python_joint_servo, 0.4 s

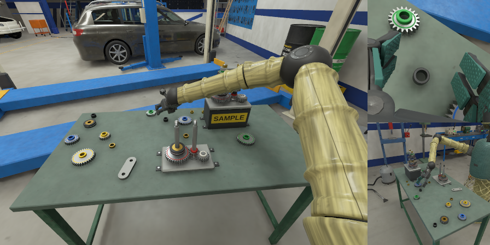R joints 115 26 49 91 -118 -33 -105, 983 -73 86, 72 18 -67, 24 -97 -1, 79. Torso joints 498. Base. Head -11 35. Camera 137 -18 583, 80 -16 -58, -20 -98 0
arm.servo_j([2.009, 0.460, 0.859, 1.585, -2.066, -0.576, -1.834])
arm.gripper.move(0.079)
torso.move(0.498)
base.move(0.000, 0.000, 0.000)
head.move(-0.198, 0.615)

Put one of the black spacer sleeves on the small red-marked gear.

arm.servo_j([2.001, 0.450, 0.853, 1.567, -2.058, -0.564, -1.844])
